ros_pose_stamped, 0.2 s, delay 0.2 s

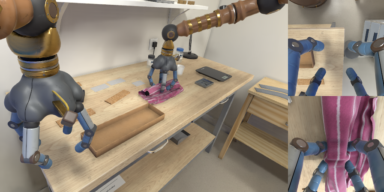R 682 -278 934, 0 0 -100, -71 70 0, 53, tips 0 -36 180, 38 4 180, 3 36 180, -35 -3 179. L 484 332 1048, 0 0 -100, -70 72 0, 80, tips 0 50 179, 49 0 179, 0 -50 179, -50 0 179. Base. Camera 161 407 1367, 59 -63 -51, -68 -72 10
right_pose: {position: {x: 0.6815, y: -0.2780, z: 0.9340}, orientation: {x: -0.385, y: 0.923, z: 0.002, w: 0.001}}
right_gripper: {position: 0.0527}
right_thumb: {thumb_x: 0.0000, thumb_y: -0.0359, thumb_z: 0.1796}
right_index: {index_x: 0.0378, index_y: 0.0039, index_z: 0.1799}
right_middle: {middle_x: 0.0034, middle_y: 0.0364, middle_z: 0.1795}
right_ring: {ring_x: -0.0348, ring_y: -0.0034, ring_z: 0.1791}
left_pose: {position: {x: 0.4841, y: 0.3325, z: 1.0484}, orientation: {x: 0.377, y: -0.926, z: 0.001, w: 0.001}}
left_gripper: {position: 0.0800}
left_thumb: {thumb_x: 0.0000, thumb_y: 0.0495, thumb_z: 0.1787}
left_index: {index_x: 0.0494, index_y: 0.0000, index_z: 0.1790}
left_middle: {middle_x: 0.0003, middle_y: -0.0501, middle_z: 0.1791}
left_ring: {ring_x: -0.0499, ring_y: 0.0002, ring_z: 0.1791}
base: {forward: 0.0000, left: 0.0000, turn_left: 0.000}

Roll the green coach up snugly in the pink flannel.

right_pose: {position: {x: 0.6812, y: -0.2778, z: 0.9344}, orientation: {x: -0.385, y: 0.923, z: 0.002, w: 0.001}}
right_gripper: {position: 0.0350}
right_thumb: {thumb_x: 0.0000, thumb_y: -0.0242, thumb_z: 0.1746}
right_index: {index_x: 0.0215, index_y: -0.0004, index_z: 0.1731}
right_middle: {middle_x: 0.0003, middle_y: 0.0215, middle_z: 0.1736}
right_ring: {ring_x: -0.0213, ring_y: -0.0002, ring_z: 0.1734}
left_pose: {position: {x: 0.4841, y: 0.3324, z: 1.0485}, orientation: {x: 0.377, y: -0.926, z: 0.002, w: 0.001}}
left_thumb: {thumb_x: 0.0000, thumb_y: 0.0496, thumb_z: 0.1786}
left_index: {index_x: 0.0493, index_y: 0.0000, index_z: 0.1790}
left_middle: {middle_x: 0.0003, middle_y: -0.0502, middle_z: 0.1790}
left_ring: {ring_x: -0.0502, ring_y: 0.0002, ring_z: 0.1790}
base: {forward: 0.0000, left: -0.0001, turn_left: 0.000}
